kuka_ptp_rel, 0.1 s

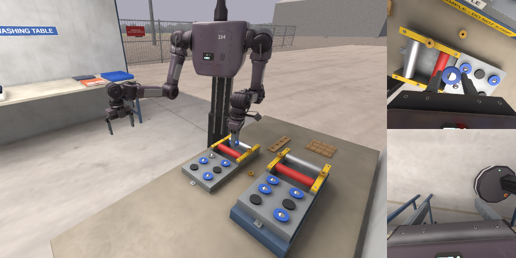R joints 14 8 17 91 13 -107 82, 489 -393 166, 0 0 -100, -93 38 0, 110. L joints -14 2 -7 120 0 -106 91, 369 187 150, -1 0 -100, 99 -11 -1, 46. Torso joints 915. Base. Camera 1125 278 619, -81 -33 -48, -37 93 0

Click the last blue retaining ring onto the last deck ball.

R: PTP_REL {A1 -0.04, A2 -0.01, A3 0.00, A4 0.07, A5 0.01, A6 -0.02, A7 0.00}
L: PTP_REL {A1 1.21, A2 0.28, A3 -3.46, A4 -3.27, A5 -0.90, A6 2.26, A7 0.41}
L: GRIP(35.8)
